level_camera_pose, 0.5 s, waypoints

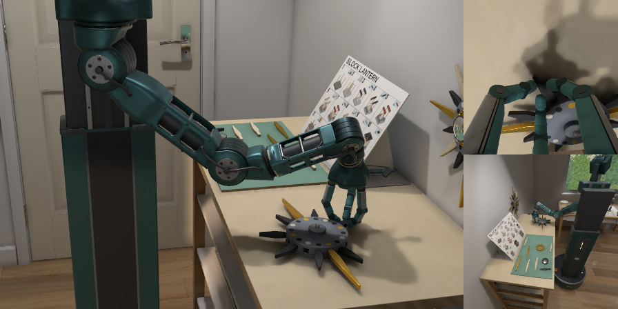R 286 713 1329, -1 100 -3, -41 -3 -91, 18, tips 0 -16 152, 17 10 153, -15 9 152. Base. Camera 742, 1 39 92, 100 -2 0
R571678582499600497459497409018t500500500i500500500m500500500 B500500500

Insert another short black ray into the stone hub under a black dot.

R571675582499600497459497409022t500498500i501501500m498501500 B501500500
